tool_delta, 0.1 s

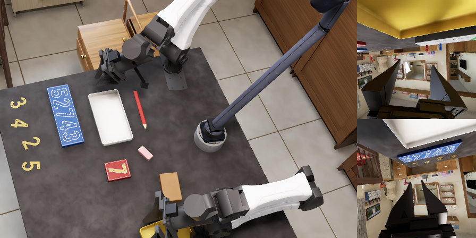R -27 1219 840, -83 53 -17, 22 4 -97, 24. L 141 1252 380, -89 44 -10, -2 -25 -97, 75. Camera 1339, 15 85 51, 98 -18 0

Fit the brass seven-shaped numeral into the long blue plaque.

R501541495503506503500
